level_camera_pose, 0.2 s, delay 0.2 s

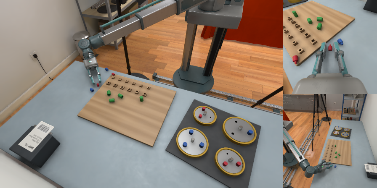R -291 603 643, 32 42 -85, -94 0 -35, 22. Base. Camera 633, -5 75 66, 100 7 0
R427651411532542415406500465022 B500500500

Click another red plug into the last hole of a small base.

R427654411
